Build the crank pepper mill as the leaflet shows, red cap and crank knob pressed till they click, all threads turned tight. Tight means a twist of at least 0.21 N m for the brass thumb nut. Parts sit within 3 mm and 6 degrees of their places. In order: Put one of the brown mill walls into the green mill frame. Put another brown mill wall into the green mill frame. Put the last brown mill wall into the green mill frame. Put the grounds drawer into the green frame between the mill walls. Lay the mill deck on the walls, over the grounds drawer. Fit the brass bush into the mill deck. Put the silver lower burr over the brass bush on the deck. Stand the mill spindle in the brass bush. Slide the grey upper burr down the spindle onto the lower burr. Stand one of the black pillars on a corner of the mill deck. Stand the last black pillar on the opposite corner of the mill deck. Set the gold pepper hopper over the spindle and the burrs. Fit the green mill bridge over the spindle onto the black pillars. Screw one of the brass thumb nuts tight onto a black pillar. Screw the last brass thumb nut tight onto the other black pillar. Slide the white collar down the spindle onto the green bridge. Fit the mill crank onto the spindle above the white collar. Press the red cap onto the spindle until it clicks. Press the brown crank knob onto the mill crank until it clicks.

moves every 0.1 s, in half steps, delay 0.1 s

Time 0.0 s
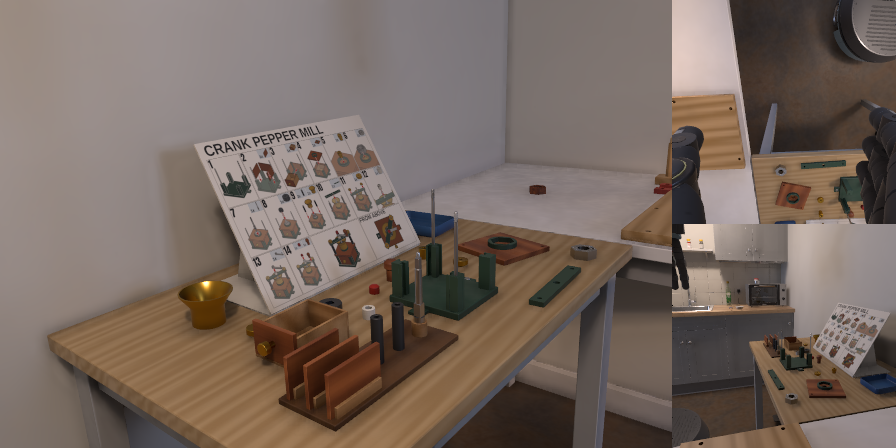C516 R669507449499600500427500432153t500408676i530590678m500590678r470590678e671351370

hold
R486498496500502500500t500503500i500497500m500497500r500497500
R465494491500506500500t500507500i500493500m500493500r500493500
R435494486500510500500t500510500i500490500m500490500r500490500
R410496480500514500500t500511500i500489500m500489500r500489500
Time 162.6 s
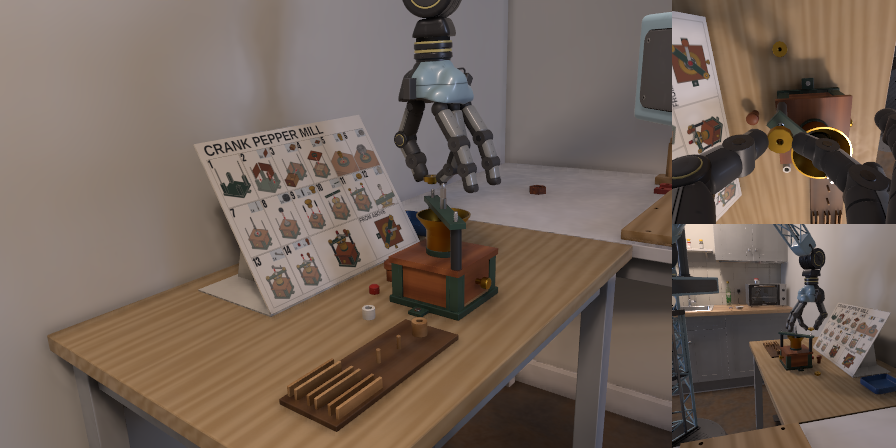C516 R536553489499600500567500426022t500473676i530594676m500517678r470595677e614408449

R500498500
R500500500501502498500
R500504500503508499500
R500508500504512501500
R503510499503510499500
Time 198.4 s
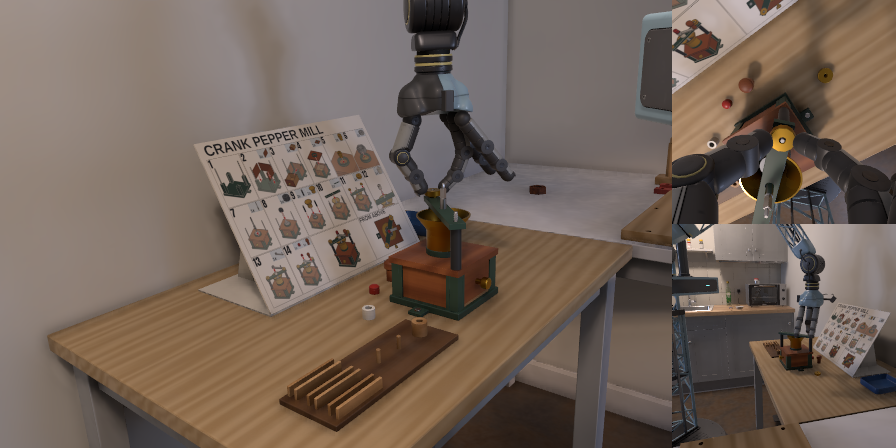C516 R536558490499600500599501515019t500477675i530618663m500519677r470618663e545402414

R498500499498580499500i500494504r500494504
R500502500498546499500i500497502r500497502
R502504501500516500500
hold
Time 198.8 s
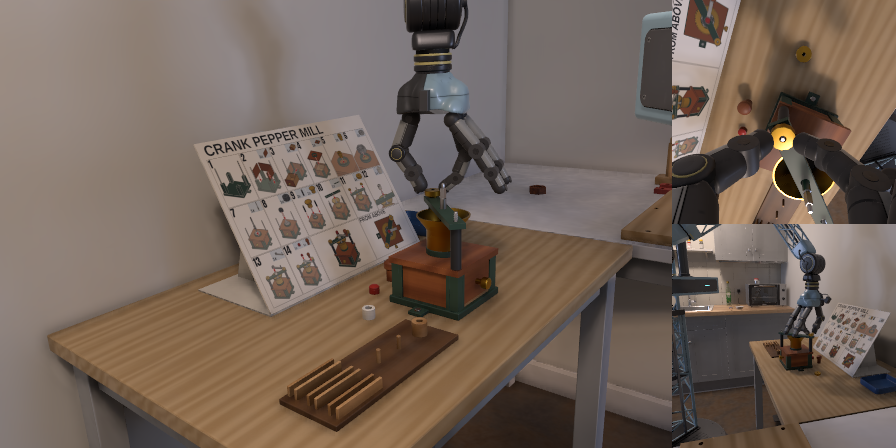C516 R536558490499600500592501461018t500478675i530610668m500519677r470610668e538405410

hold
R500500500500500500500
hold
hold
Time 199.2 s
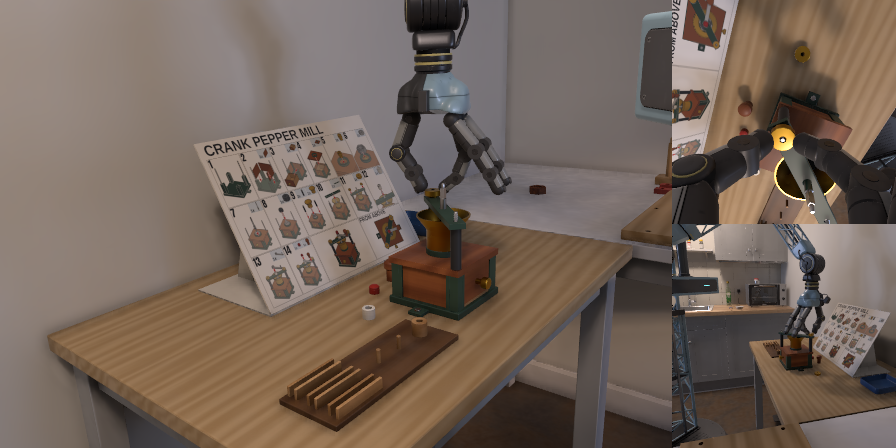C516 R536558490499600500592501460018t500478675i530610668m500519677r470610668e538405409

Rm500495499
R500500500500500500500r500500499
hold
hold
hold
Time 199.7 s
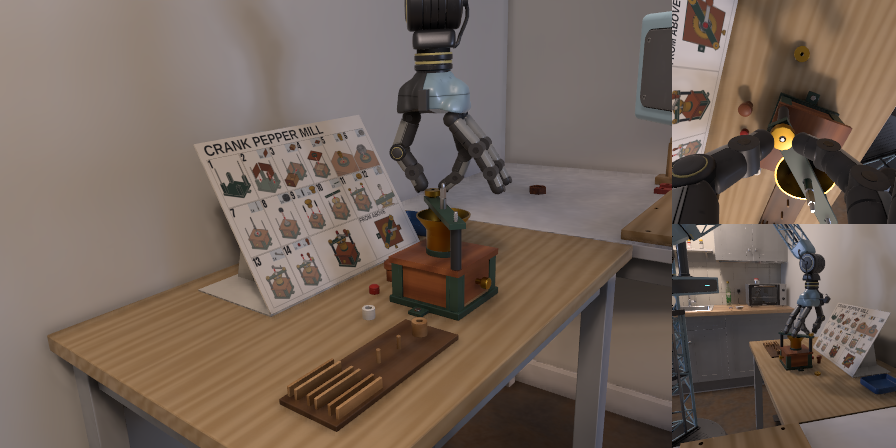C516 R536558490499600501591501460017t500478675i530610668m500518677r470609668e538405409

R500502500500494500500m500496499
R500504500500488500500t500501500m500498500
R500504500500478500500t500499500m500501500
R500504500500464500500
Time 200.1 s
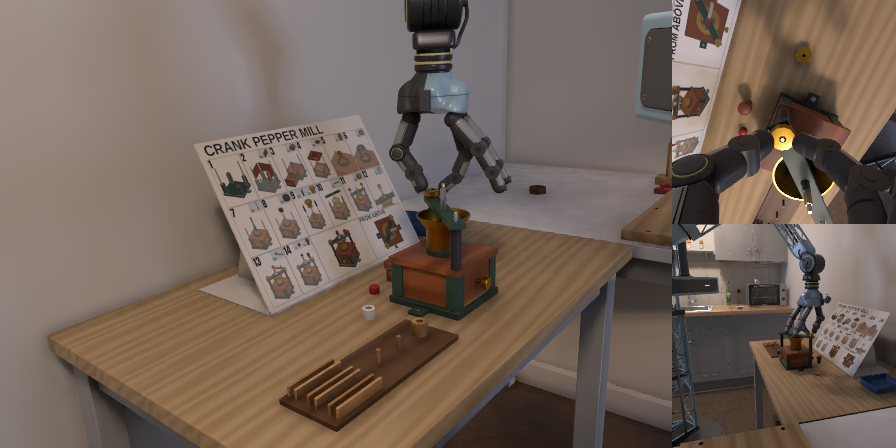C516 R536558490499600501595501468018t500478675i530610668m500519677r470610667e539404410

R500504500500442500500t500498500m500501500
R502504501500422500500m500501500
R502502501500412500500t500497500m500502500
R500502500500414500500t500494500i500503498m500506500r500503498
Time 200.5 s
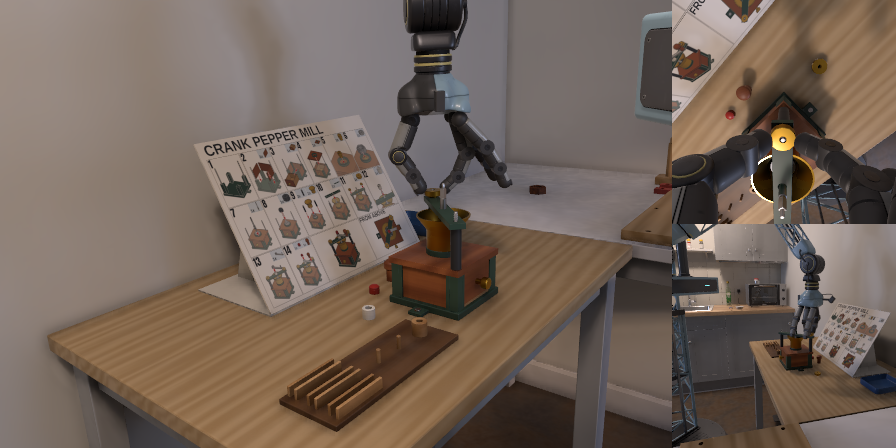C516 R536558490499600500598501518022t500476675i530610668m500521677r470610667e545402414

R500506500500440500500t500493500i500509494m500508500r500508495
R500508500500470500500t500493501i500511491m500508501r500511492
R500506500t500498501i500510492m500503501
Ri500507494r500507494
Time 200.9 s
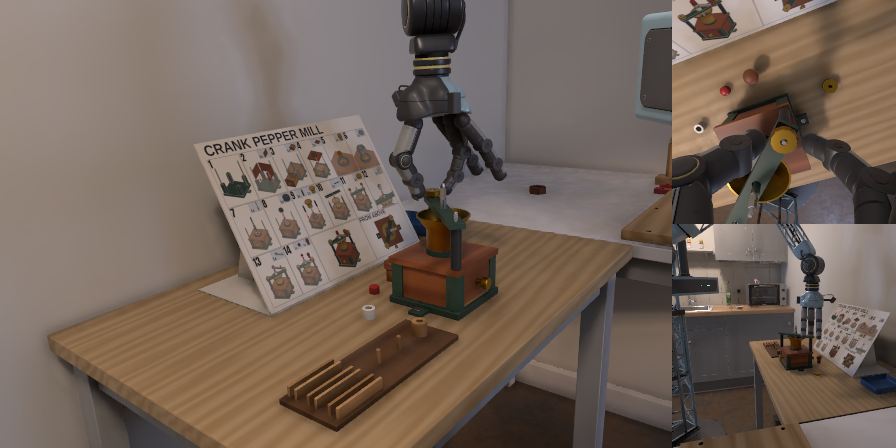C516 R535560490499600500589500546036t500469675i530618662m500528678r470618662e549401417

Rr500505496
Rm500499500
Rt500502500i500502498m500498500
R500502500t500505500m500495500
R500504500t500508500i500501499m500491500
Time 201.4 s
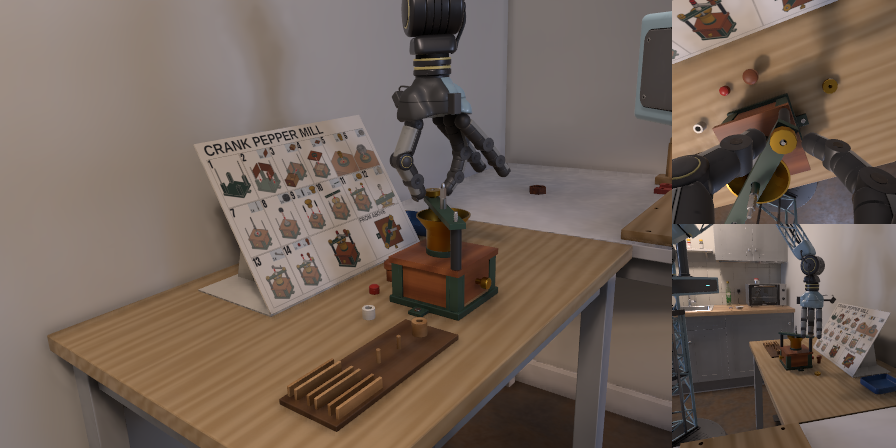C516 R536560490499600500589501546034t500471676i530624657m500527678r470625657e549401417

R500504500500502500500t500501500m500499500
R502502501500504500500t500507498i500497502m500490497r500498502
R502500501500508500500t500515494i500493506m500478490r500493506
R502500501500514500500t500524490i500493506m500465483
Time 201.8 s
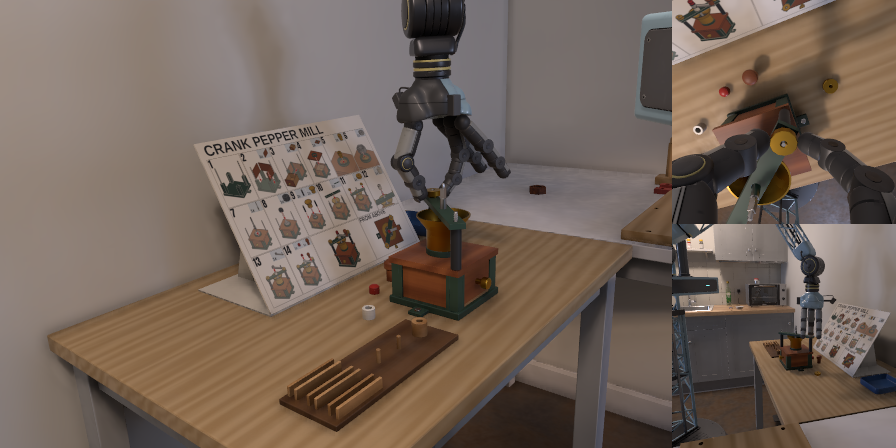C516 R536560490499600500590500544026t500474676i530624657m500523678r470624657e548402417

R500500500500524500500t500524490i500492506r500492506
R501498498500534500500t500524490i500492506m500466484r500492506
R500498500500538500500t500524490i500492506r500492506
R500498500500540500500i500492505r500492505
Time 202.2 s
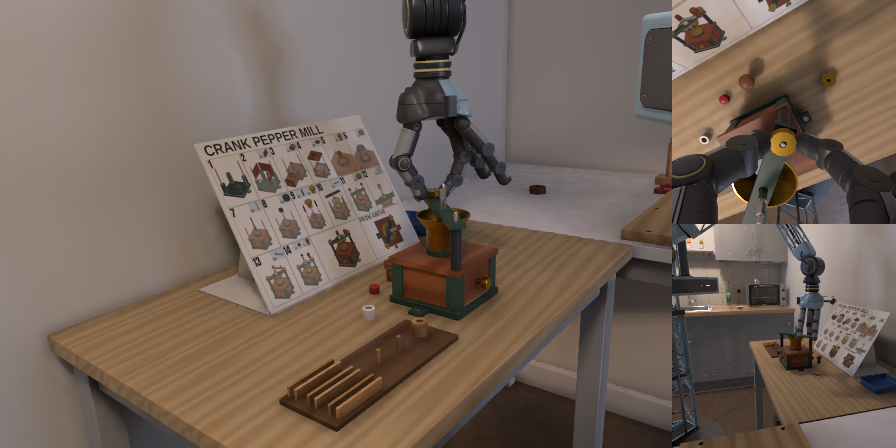C516 R536560490499600500596501529022t500476675i530615664m500520677r470616664e546402416

R500498500500540500500i500492505r500492505
R502498501500540500500i500492505r500492505
R502498501500540500500i500492505r500492505
R502498501500540500500i500492504r500492505
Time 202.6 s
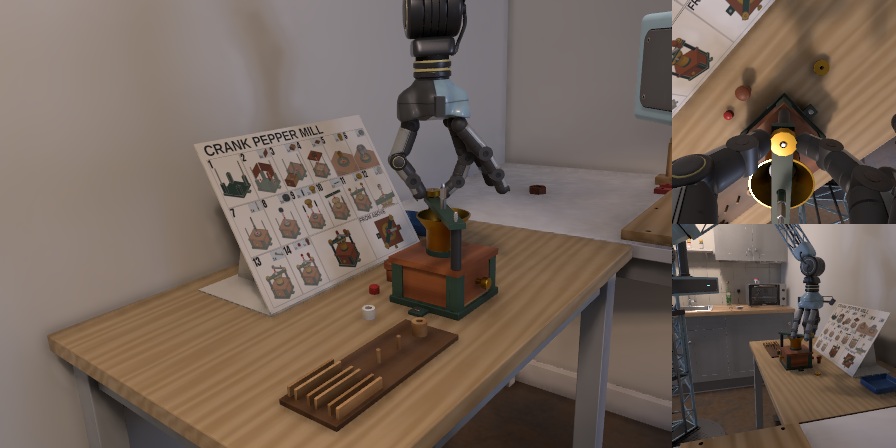C516 R536560490499600500600501497022t500476675i530605671m500521677r470605671e542404413

R502498501500540500500i500493504r500493503
R502498501500540500500
R503498502500540500500i500496502m500467484e477512484
R502498504500540500500r500497501
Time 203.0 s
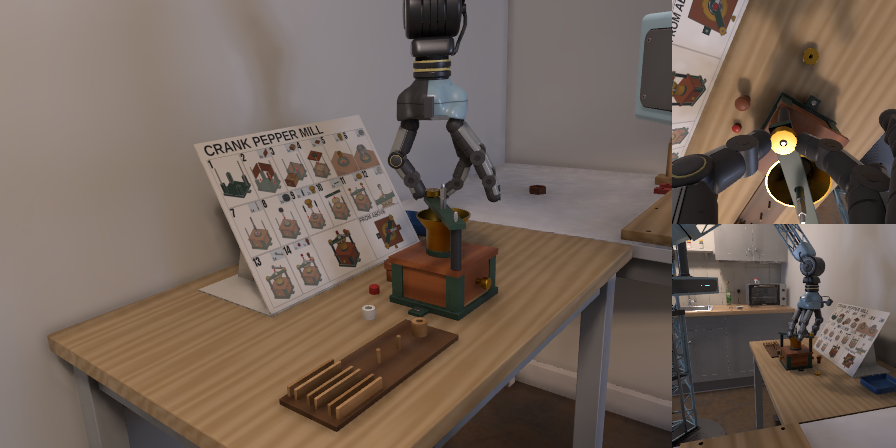C516 R536560490499600500595501469020t500477675i530597676m500519677r470597675e538406411

R500498500500540500500
R500500500501536498500
R502498501501524498500
hold
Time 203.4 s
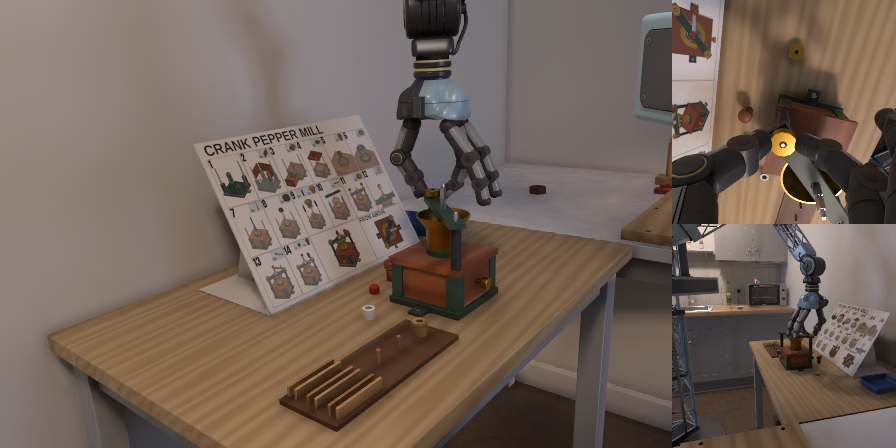C516 R536560490500600500585500447020t500477675i530595676m500519677r470595676e535408409

R501500498
hold
hold
hold
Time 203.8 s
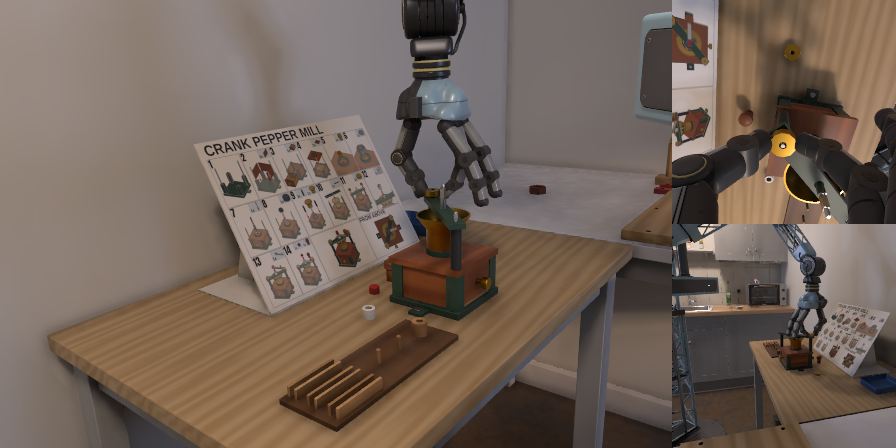C516 R536560490500600501583500444020t500477675i530595676m500520677r470595676e534409408

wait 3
Rt500512496m500483494
Rt500501500m500499500
R500498500t500499500m500501500
R502492501
R505478503t500499499m500500499
R509466508m500500499
R528480531500498500500t500495500i500502499m500505500r500502499
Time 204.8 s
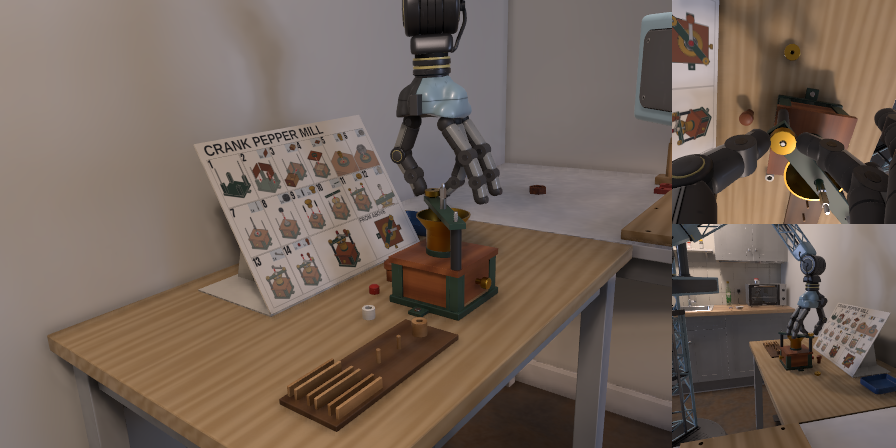C516 R536559490500600500582500443024t500475675i530595676m500522677r470594676e534407408

R548510554500496500500t500491501i500516492m500510501r500515492
R556546564499494502500t500490501i500520488m500512501r500520489
R550568558501494503500i500521487
R537586542502494501500i500515489r500514490
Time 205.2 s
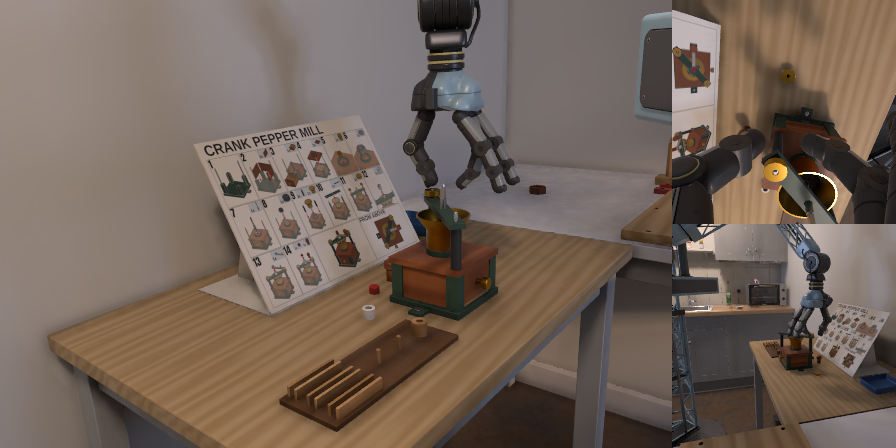C516 R546562501500600500584500446040t500467676i530610669m500531678r470609668e540413420

R524596528502494501500i500511491r500512491
R513596516500494500500r500510492
R508586510502496501500i500504496
R503570502502496501500i500505496
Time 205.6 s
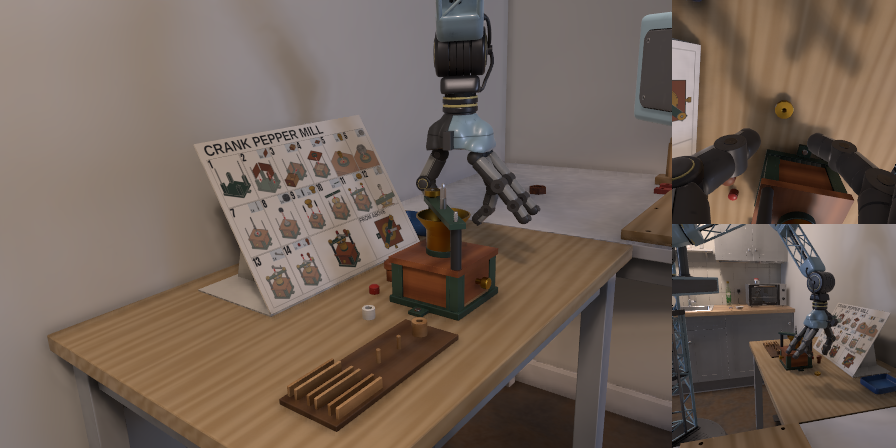C516 R550579506500600500586500449046t500465676i530621661m500534678r470622659e542424429

R503552502i500503497
R500530500i500505496
Ri500502498
hold
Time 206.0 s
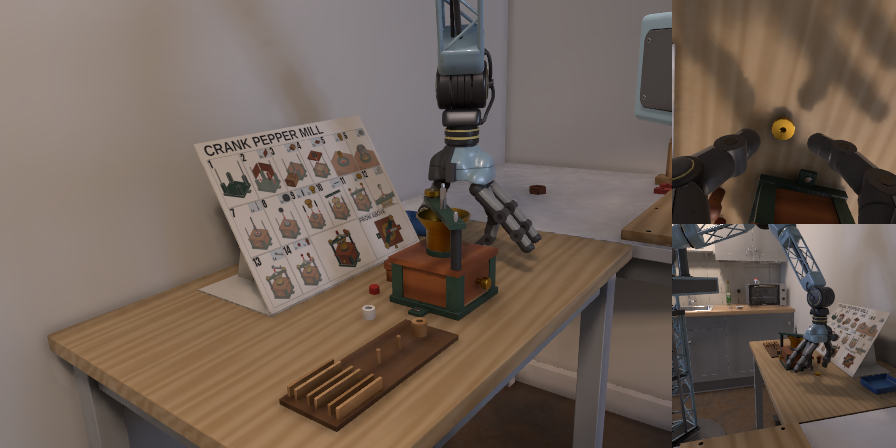C516 R551591507499600500587501451046t500464676i530624658m500534678r470624657e543432433

hold
R501512498500498500500t500502500m500499500
R499522497t500505500m500495500
R499530497500498500500
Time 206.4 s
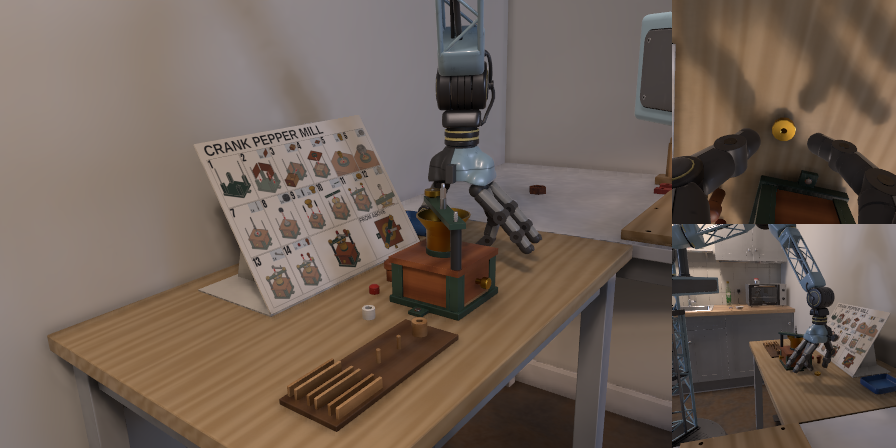C516 R551592507499600500587501451045t500465676i530625657m500533678r470624657e543433434

R500526500t500505500m500495500
R502520501t500505500m500495500
R502512501t500505500m500495500e494514501
R500506500t500505500m500495500
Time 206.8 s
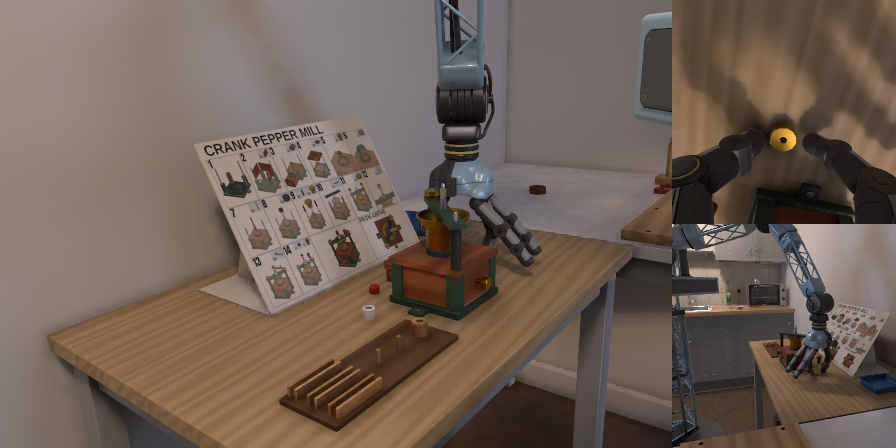C516 R551597507499600500588501452035t500470676i530625657m500528678r470624657e543436436

Rt500505500m500495500
Rt500505500m500496500
Rt500505500m500496500
Rt500505500m500495500
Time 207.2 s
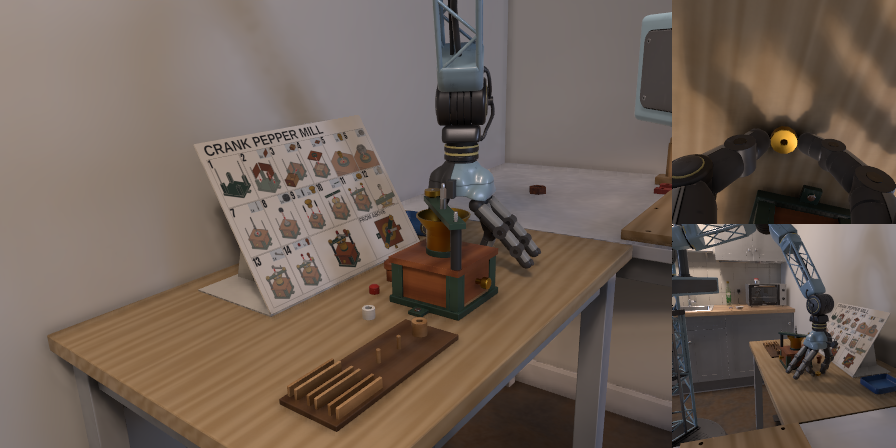C516 R550597507499600501588501452026t500474676i530625657m500523678r470624657e542437435

Rt500502499m500497499
Rt500504498i500496503m500492497r500496503
Rt500507497i500493506m500488495r500493506
Rt500508497i500493506m500488496r500492506
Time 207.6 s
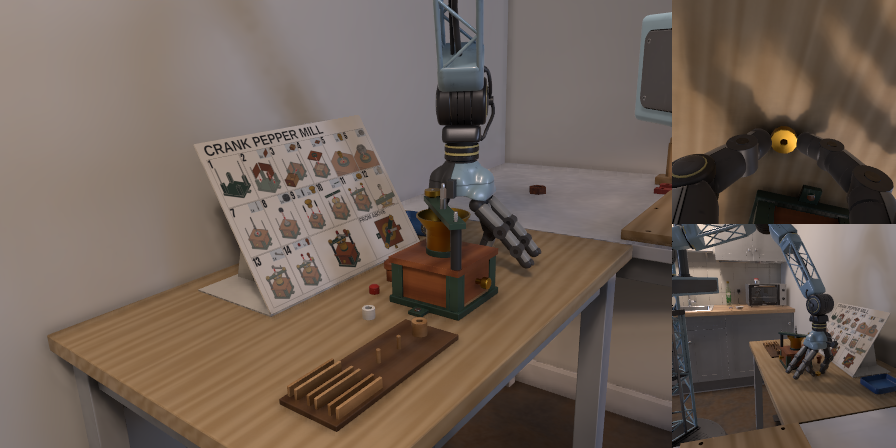C516 R550597507499600501588501452023t500476676i530624657m500522678r470623658e542437435

Rt500509497i500492506m500488496r500492506
R501500498i500492506r500492506
R501498498i500492506r500492505
R501494498498498499500i500492505r500492505
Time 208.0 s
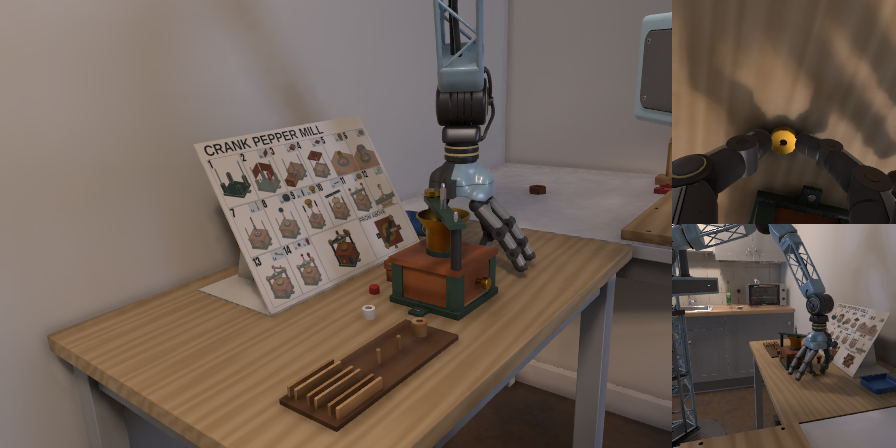C516 R550597507499600501588501452021t500476675i530615665m500521677r470614665e542437435

R501484498500488500500i500492505r500492505
R502474501500476500500i500492505r500492505
R507466500500456500500i500492505r500492505
R511460502500438500500i500492504r500491504
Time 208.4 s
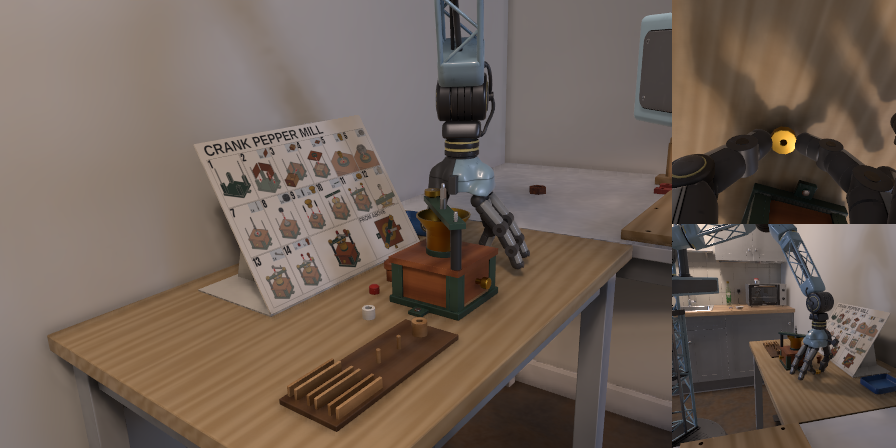C516 R551594507499600500592501460021t500476675i530605671m500521677r470605671e543434435

R516452501500424500500i500495502r500493504
R523448498500414500500
R522446493499410502500i500496501r500497501
R520448492499408502500
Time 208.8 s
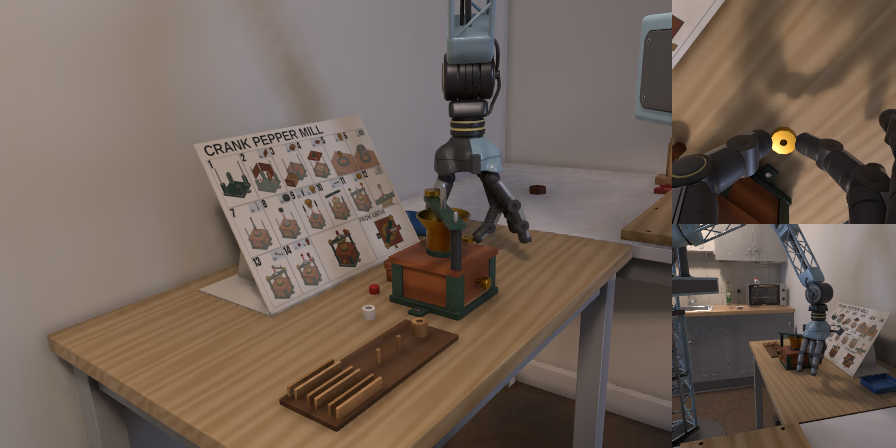C516 R554585507499600501599501512021t500476675i530598675m500521677r470596676e552423436

R514450486500408500500
R509450479500408500500
R502452475500408500500
R502454472498408499500
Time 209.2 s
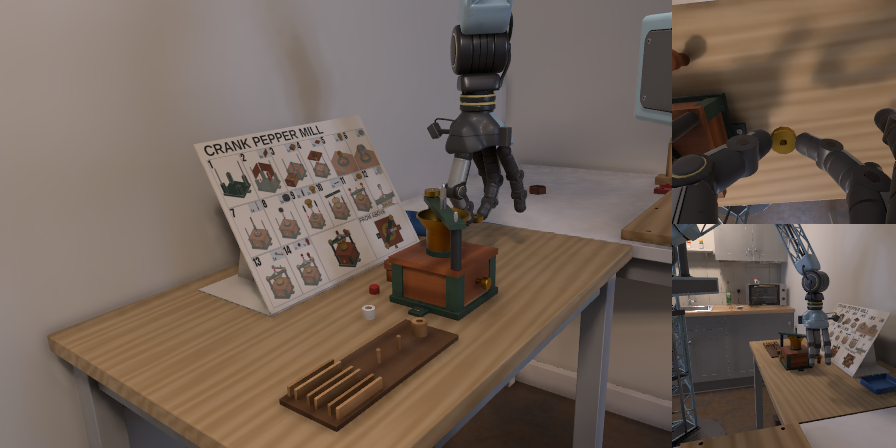C516 R557573503499600501564500577021t500476675i530594676m500521677r470594676e566408435

R498456470498408499500
R495456468499408502500
R494458465499408502500
R494460465500408500500
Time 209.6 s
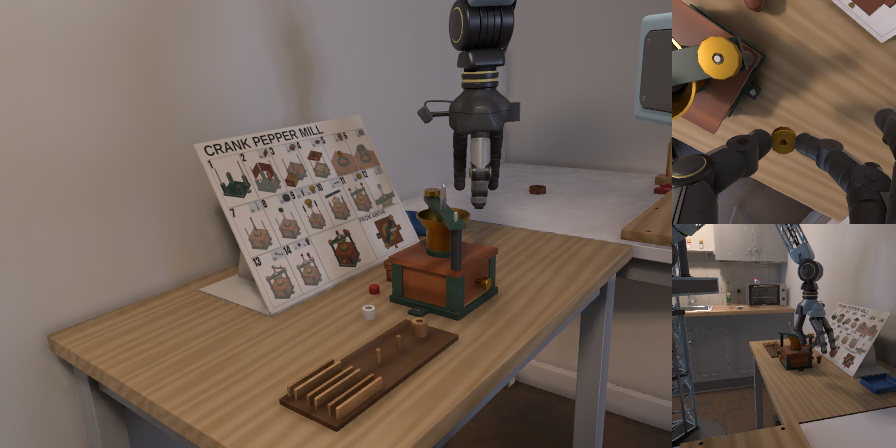C516 R556564497499600500501500600021t500476675i530594676m500521677r470594676e576398432

R492464466498408499500
R488466463498410499500
R491468463500410500500
R491470460499408502500
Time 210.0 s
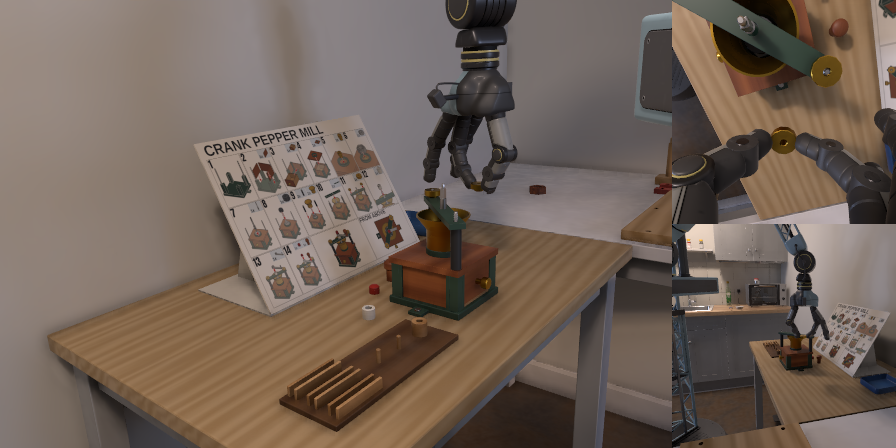C516 R554556489500600500438500579021t500476675i530594676m500521677r470594676e584391429

R488474461499408502500
R488480461500408500500
R485482458500408500500
R485484458498408499500e522484493
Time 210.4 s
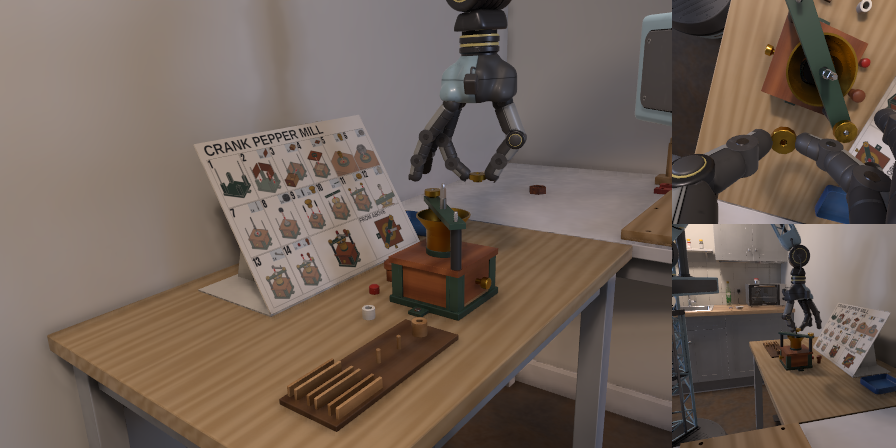C516 R552552482499600500405499530021t500476675i530594676m500521677r470594676e591387428

R485490458498410499500e519488496
R483494460500410500500e524492499
R483496457500408500500
R483498457500408500500
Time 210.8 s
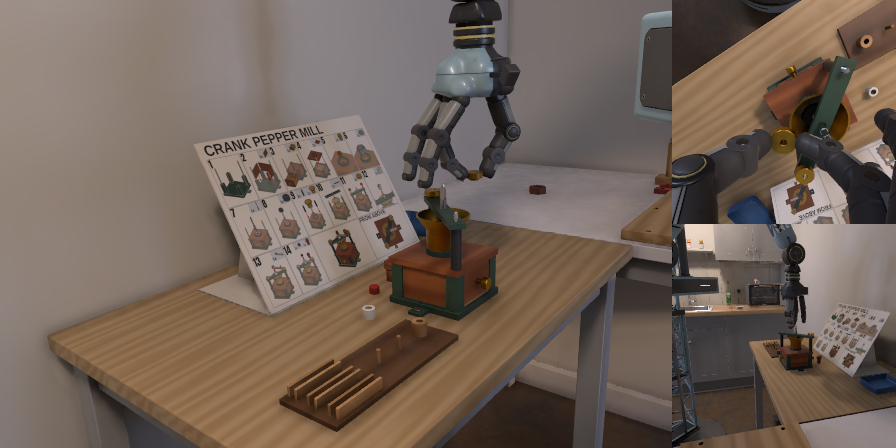C516 R548549472500600500410500456021t500476675i530594676m500521677r470594676e597384427

R480502458500408500500
R481504461500408500500
R482504459499410502500
R483506460499410502500
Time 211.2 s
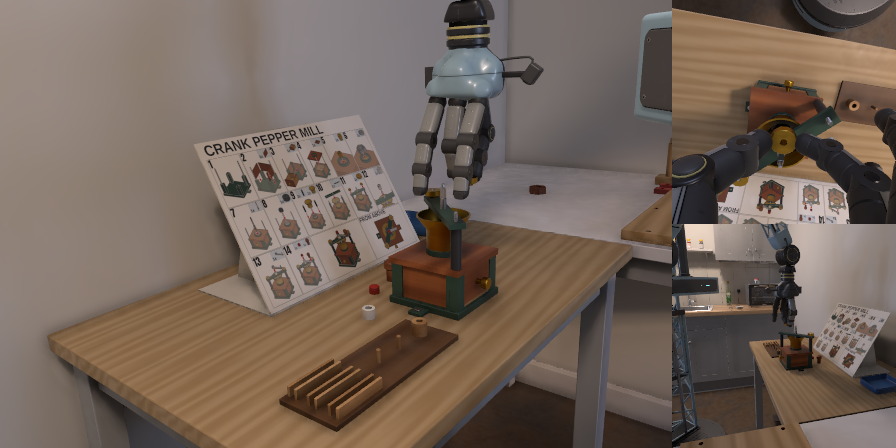C516 R544549464500600501450500413021t500476675i530594676m500521677r470594676e600385428

R482508462500408500500
R482508466500410500500
R486508471500414500500
R488510478499418502500
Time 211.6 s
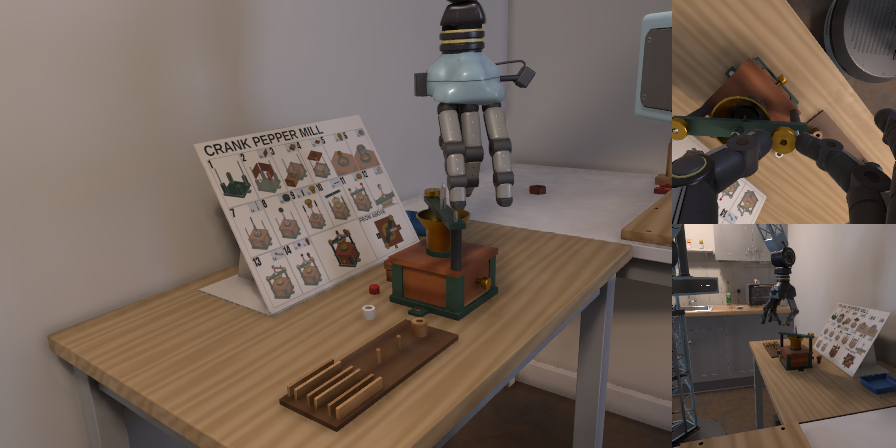C516 R540551456499600500515500401021t500476675i530594676m500521677r470594676e604387431

R491510484499428502500
R494508491502440501500
R497506493502454501500
R501506496500466500500
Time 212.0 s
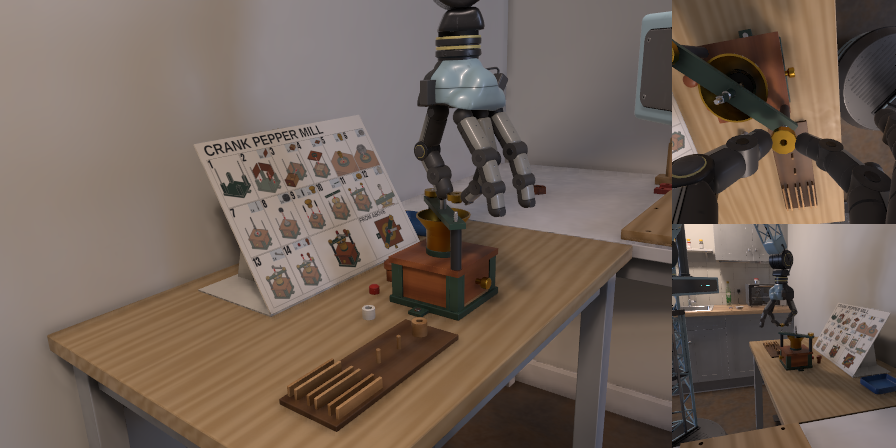C516 R538553453499600500563501423021t500476675i530594676m500521677r470594676e608391436

R501504498500482500500
R500500500
R500498500500500500500
hold
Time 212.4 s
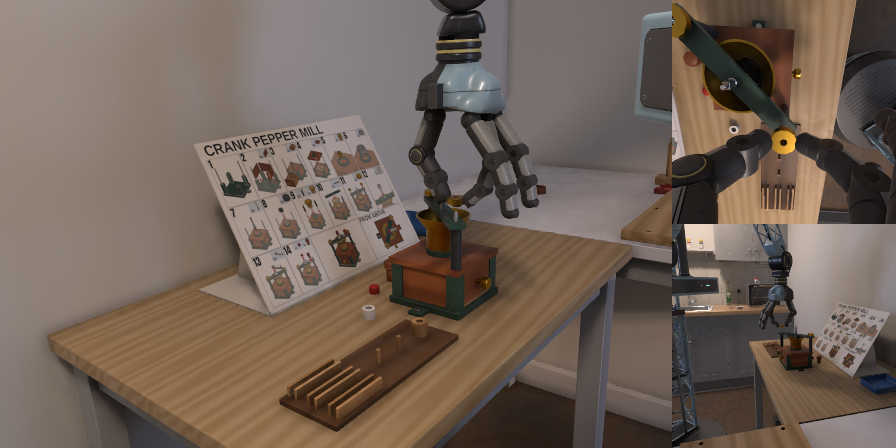C516 R538554452498600501575501434021t500476675i530594676m500521677r470594676e609393437

hold
R500500500500500500500
R500504500500496500500
R500508500502494501500
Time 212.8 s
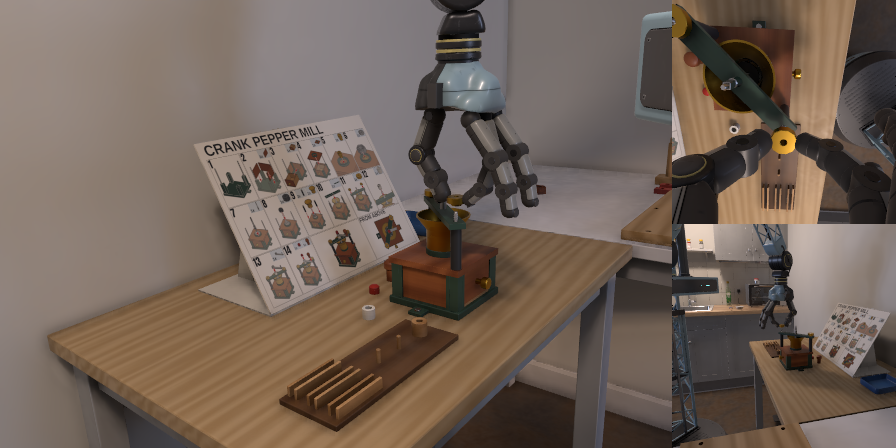C516 R538554452499600500575501434021t500476675i530594676m500521677r470594676e609393437

R500510500
R499510497
R499510497
R500510500
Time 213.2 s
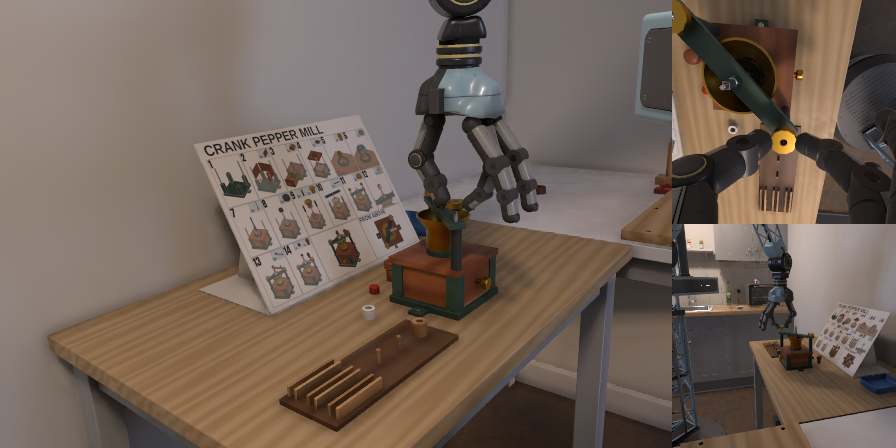C516 R538555452498600501577502436021t500476675i530594676m500521677r470594676e608394438

R500510500
R500510500
R502510501
R502508501
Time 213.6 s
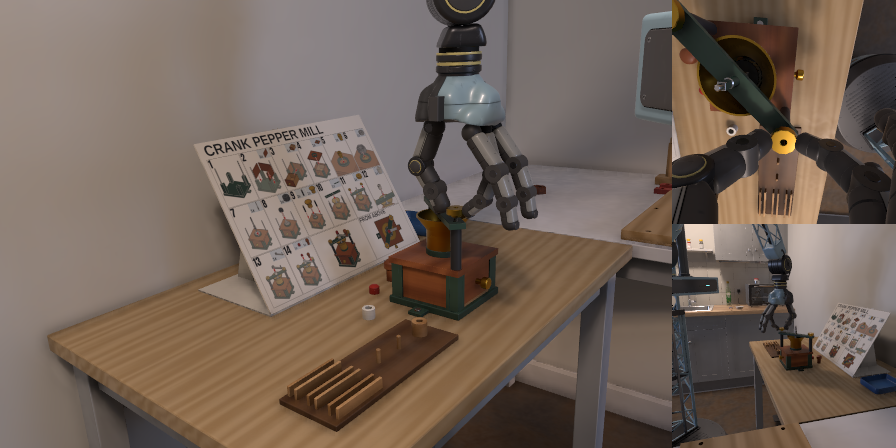C516 R538558452498600501577502436021t500476675i530594676m500521677r470594676e607396439

hold
R500498500
hold
hold
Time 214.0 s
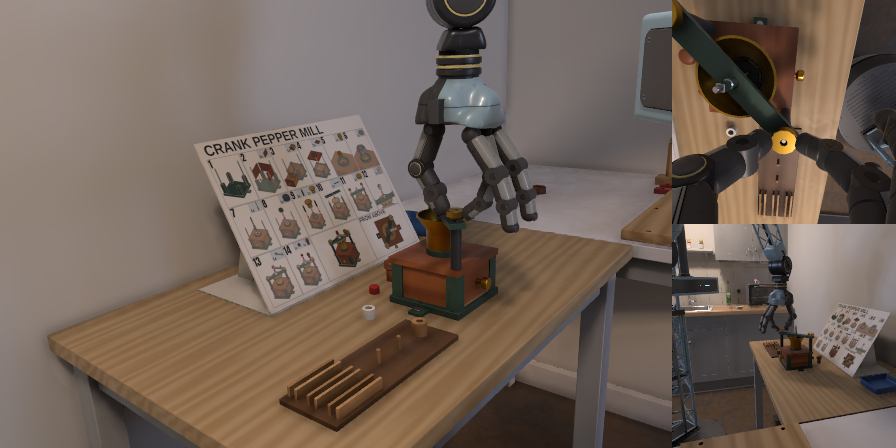C516 R538558452498600501577502436021t500476675i530594676m500521677r470594676e607396439

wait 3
R501500498498518499500
R501500498497542498500
R501500498497568498500t500509497m500487496
R501500498498588499500
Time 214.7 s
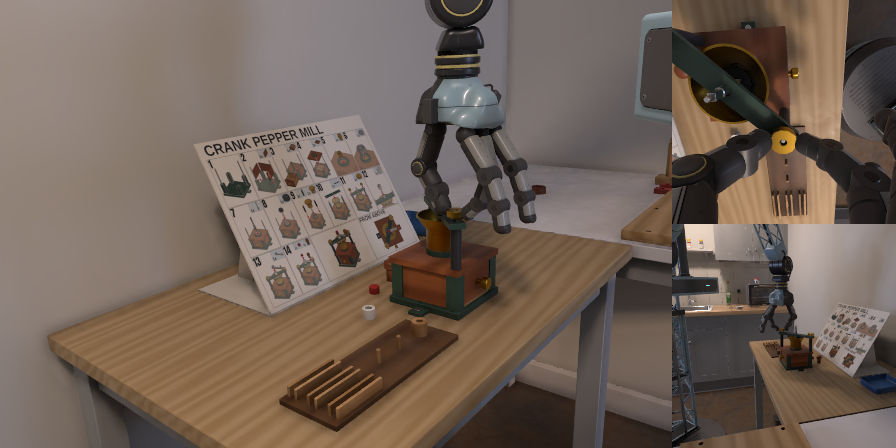C516 R538558452499600500556500417021t500476675i530594676m500520677r470594676e604394438

R501500498501600498500
R501500498501604498500
R500500500500608500500
R500500500500610500500
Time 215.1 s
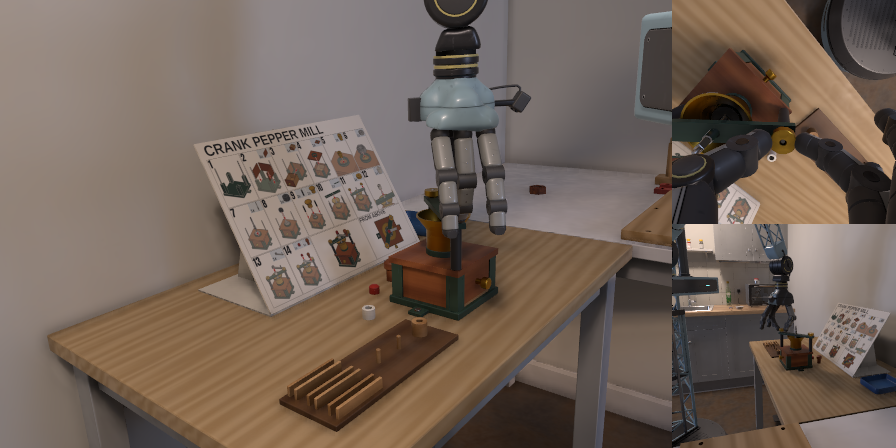C516 R538559452500600500495500400021t500476675i530594676m500520677r470594676e596390433

R501500498500612500500
R501500498500614500500
R500500500500614500500
R500500500500614500500
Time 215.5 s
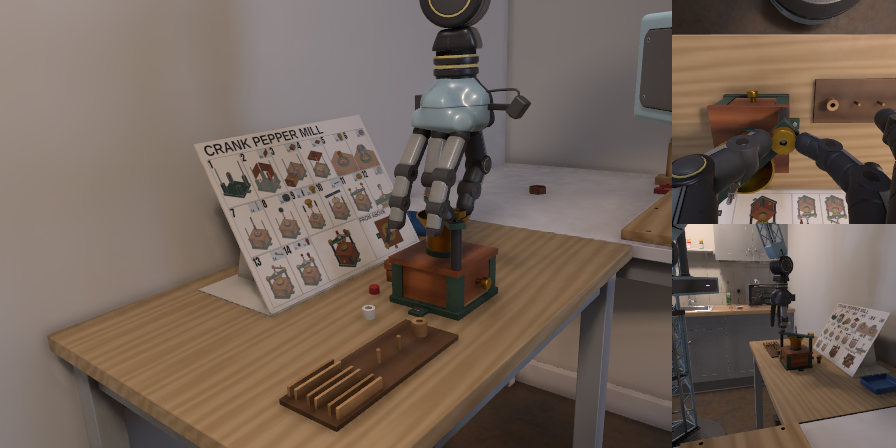C516 R538558452499600500423500436021t500476675i530594676m500520678r470594676e586387426

R501500498500616500500
R501500498500616500500
R502500501500616500500
R500500500500614500500
